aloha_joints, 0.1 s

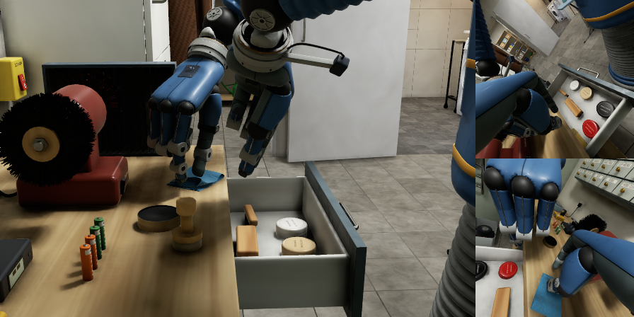R joints 115 -17 10 65 -118 26 90, 813 124 924, 5 8 -100, 54 84 10, 18, tips 26 44 198, 28 105 200, 11 70 119, -19 65 106. L joints 106 46 61 89 -40 -49 -92, 701 217 968, 27 -9 -96, 26 96 -2, 3, tips 26 -54 198, 29 -96 200, 11 -70 120, -19 -64 107. Torso joints 293. Camera 771 1113 1241, -5 -96 -29, -100 5 0
[1.846, 0.804, 1.064, 1.553, -0.694, -0.853, -1.611, 0.02, 0.026, -0.054, 0.198, 0.029, -0.096, 0.200, 0.011, -0.070, 0.120, -0.019, -0.064, 0.107, 2.011, -0.290, 0.175, 1.136, -2.061, 0.458, 1.564, 0.12, 0.026, 0.044, 0.198, 0.028, 0.105, 0.200, 0.011, 0.070, 0.119, -0.019, 0.065, 0.106, 0.293]

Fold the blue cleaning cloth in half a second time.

[1.798, 0.813, 1.121, 1.524, -0.676, -0.921, -1.785, 0.02, 0.027, -0.053, 0.198, 0.029, -0.096, 0.200, 0.011, -0.070, 0.120, -0.019, -0.064, 0.107, 2.065, -0.287, 0.169, 1.179, -2.036, 0.474, 1.553, 0.12, 0.026, 0.044, 0.198, 0.028, 0.106, 0.200, 0.011, 0.070, 0.119, -0.019, 0.065, 0.106, 0.294]
